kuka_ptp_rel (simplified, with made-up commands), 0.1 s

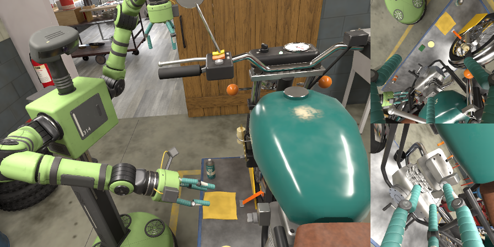R joints 122 39 -139 89 -55 4 -91, 686 -154 1159, 73 49 -47, 46 16 87, 42. L joints 162 20 -139 61 -30 115 -156, 404 213 1439, 0 0 -100, 0 100 0, 102. Torso joints 799. Camera 922 -579 1714, -44 71 -55, 89 44 -14

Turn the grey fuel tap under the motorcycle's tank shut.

R: PTP_REL {A1 -2.14, A2 -0.39, A3 -0.30, A4 -0.28, A5 2.80, A6 -5.10, A7 -0.85}
L: PTP_REL {A1 0.03, A2 0.00, A3 0.01, A4 0.23, A5 0.04, A6 -0.16, A7 0.12}
